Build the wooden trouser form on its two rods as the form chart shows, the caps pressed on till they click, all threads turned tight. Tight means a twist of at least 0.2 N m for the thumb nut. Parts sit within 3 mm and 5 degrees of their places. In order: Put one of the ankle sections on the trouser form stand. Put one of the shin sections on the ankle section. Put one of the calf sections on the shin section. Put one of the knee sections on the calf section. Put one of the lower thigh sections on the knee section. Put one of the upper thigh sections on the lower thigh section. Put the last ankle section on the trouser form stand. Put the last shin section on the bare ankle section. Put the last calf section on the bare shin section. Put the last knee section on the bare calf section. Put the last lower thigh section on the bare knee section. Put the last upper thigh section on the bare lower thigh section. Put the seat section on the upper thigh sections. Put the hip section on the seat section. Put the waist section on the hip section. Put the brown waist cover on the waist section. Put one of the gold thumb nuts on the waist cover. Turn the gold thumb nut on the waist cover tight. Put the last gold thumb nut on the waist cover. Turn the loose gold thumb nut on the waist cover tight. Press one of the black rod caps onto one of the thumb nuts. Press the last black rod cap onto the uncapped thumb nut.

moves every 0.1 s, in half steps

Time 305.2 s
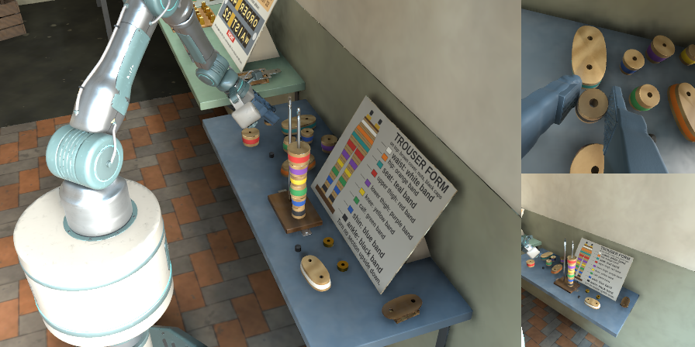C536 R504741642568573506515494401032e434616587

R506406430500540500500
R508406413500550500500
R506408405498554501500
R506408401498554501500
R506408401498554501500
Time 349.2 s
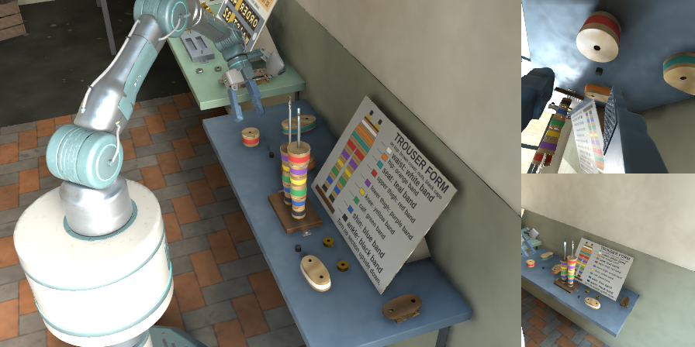C536 R492736639536574443584501555060e435637601

R501548502
R503522497
hold
hold
hold
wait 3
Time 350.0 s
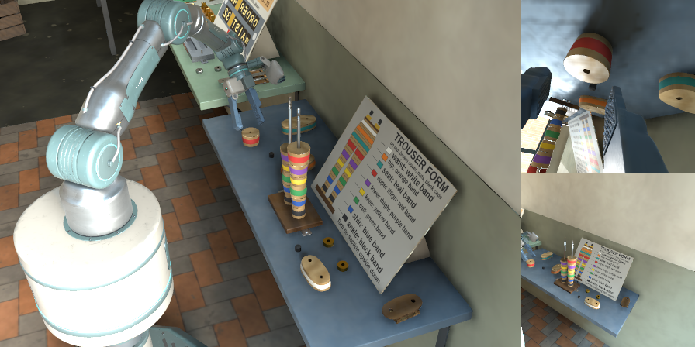C536 R492742640536575444583501555063e436641603

hold
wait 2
R498512495
R499526492
R500538491
R500538491
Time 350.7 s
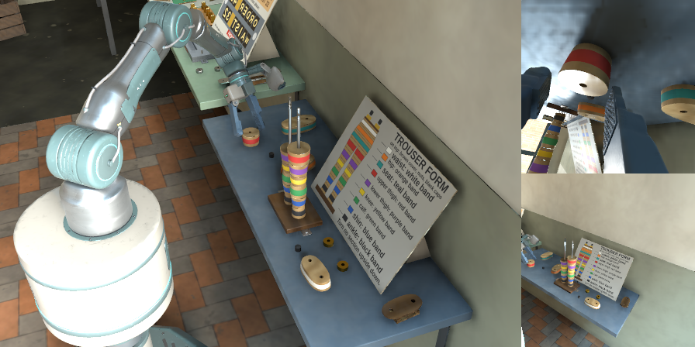C536 R492747639536574444583501555063e437643604

R500532491
R499522494
R501510497
hold
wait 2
R498496496500500500483
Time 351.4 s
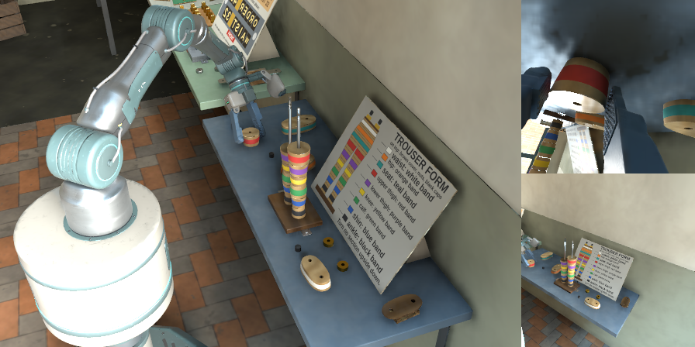C536 R492753638536574444584501555063e438646605

hold
hold
R499498498
hold
hold
R499484498
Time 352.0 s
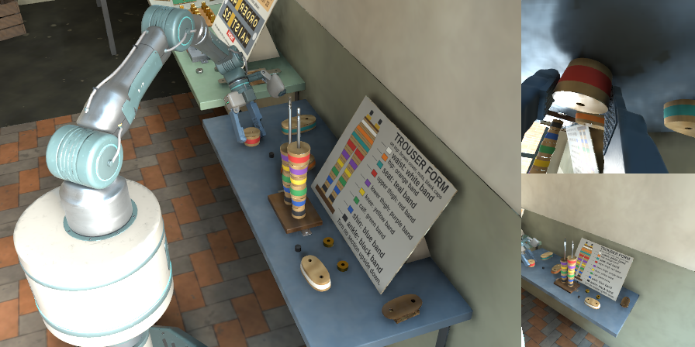C536 R492753638536574444584501555055e438646605

R499458498
R500430491
R504410479
R511404460
R519402439
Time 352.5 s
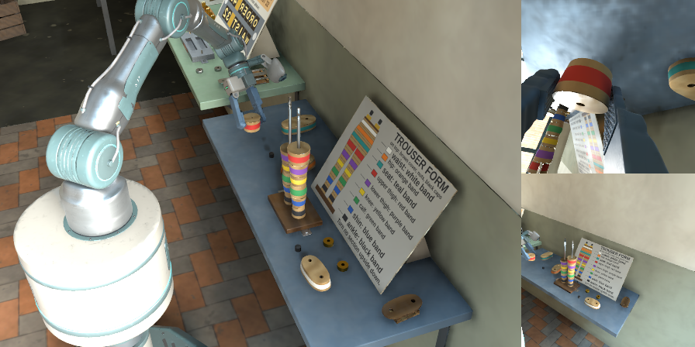C536 R494736634537575445583500555055e436633599

R524404426
R525402419
R525404419
R526404416
R526404416
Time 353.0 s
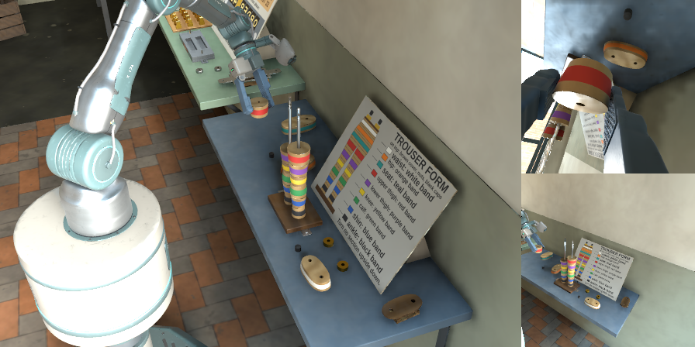C536 R500714616537575445583500555055e435611581

R526404416
R525404419
R525404419
R527404418
R526404416
